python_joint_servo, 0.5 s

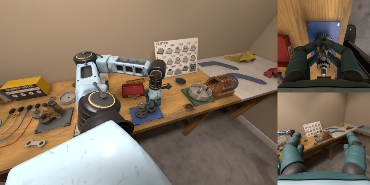R joints 17 58 58 119 -59 86 -92, 335 -338 1349, 67 74 -7, 73 -68 -9, 112, tips 19 -66 131, 19 66 131, -19 66 131, -19 -66 131. L joints 65 91 -63 138 -88 91 -58, 324 308 969, 0 0 -100, -25 -97 0, 6, tips 19 11 131, 19 -12 131, -19 -12 131, -19 12 131. Torso joints 693. Base. Head 59 46. Camera 93 69 1395, 36 60 -72, 86 -51 0
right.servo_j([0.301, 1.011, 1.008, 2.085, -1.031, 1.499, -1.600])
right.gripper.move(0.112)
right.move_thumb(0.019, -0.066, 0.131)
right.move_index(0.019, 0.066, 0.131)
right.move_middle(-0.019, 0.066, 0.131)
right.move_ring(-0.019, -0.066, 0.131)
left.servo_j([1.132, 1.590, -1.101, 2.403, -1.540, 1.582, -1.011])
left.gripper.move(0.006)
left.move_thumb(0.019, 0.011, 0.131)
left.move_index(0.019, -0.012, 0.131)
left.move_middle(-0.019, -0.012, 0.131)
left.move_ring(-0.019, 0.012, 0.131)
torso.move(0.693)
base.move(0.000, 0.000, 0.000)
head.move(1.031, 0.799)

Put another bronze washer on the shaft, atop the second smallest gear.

left.servo_j([1.102, 1.591, -1.126, 2.404, -1.579, 1.544, -1.011])
left.gripper.move(0.000)
left.move_thumb(0.018, 0.002, 0.127)
left.move_index(0.019, 0.002, 0.125)
left.move_middle(-0.019, 0.001, 0.125)
left.move_ring(-0.019, -0.002, 0.125)
